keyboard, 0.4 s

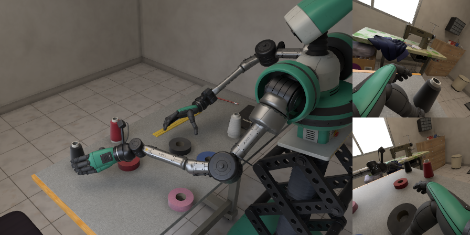R 26 795 1152, -16 59 -79, -98 -16 8, 96, tips 15 -20 118, 21 114 119, 4 115 121, -13 115 117, -28 111 97. L -337 787 956, -69 50 52, 66 13 74, 86, tips 15 4 124, 21 -97 126, 4 -97 125, -13 -98 122, -28 -98 106. Camera 1615, 0 53 85, 100 -1 0

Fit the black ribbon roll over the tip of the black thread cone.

R> a2 f24 s25 L> a28 f24 w25
